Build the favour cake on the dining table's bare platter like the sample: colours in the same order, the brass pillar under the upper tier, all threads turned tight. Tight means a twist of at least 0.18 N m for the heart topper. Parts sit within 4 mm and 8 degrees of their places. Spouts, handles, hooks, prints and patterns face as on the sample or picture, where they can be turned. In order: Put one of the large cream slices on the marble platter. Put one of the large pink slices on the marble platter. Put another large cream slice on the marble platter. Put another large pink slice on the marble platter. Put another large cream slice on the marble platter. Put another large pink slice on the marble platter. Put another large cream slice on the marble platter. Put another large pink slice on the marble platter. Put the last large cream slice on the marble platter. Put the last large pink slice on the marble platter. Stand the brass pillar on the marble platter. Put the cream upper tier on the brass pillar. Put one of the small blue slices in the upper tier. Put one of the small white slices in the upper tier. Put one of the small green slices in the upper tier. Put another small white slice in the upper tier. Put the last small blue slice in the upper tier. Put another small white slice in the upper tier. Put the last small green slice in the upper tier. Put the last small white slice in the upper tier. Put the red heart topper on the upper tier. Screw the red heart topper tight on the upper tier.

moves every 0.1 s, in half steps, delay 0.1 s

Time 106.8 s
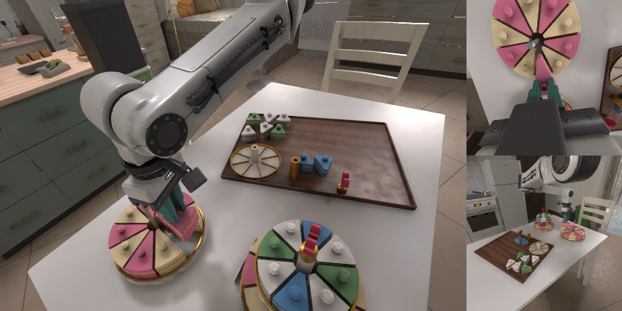C541 R460588311500600500536500593016e519504364

R498514499
hold
hold
hold
R499512502
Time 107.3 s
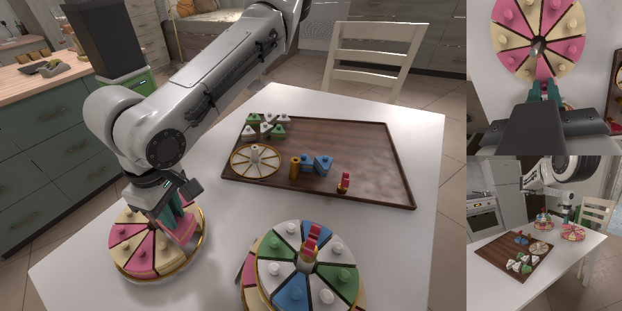C541 R459591311499600500537500593016e518507364

R499526502
R499538502
R500542500499500497500
R500538500e489516495
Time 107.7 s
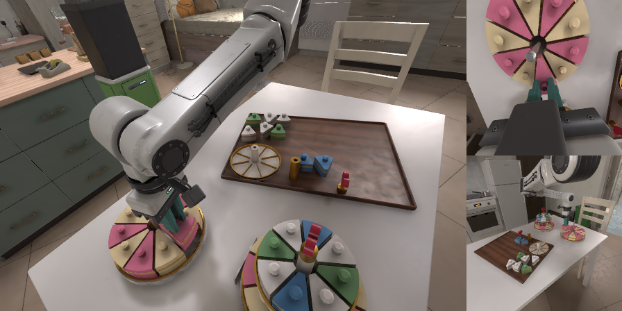C541 R459596311499600500536500593016e517510364

R500530500e492512497
R502518501e497508501
R500510500500500500510e499506502
Re500500500
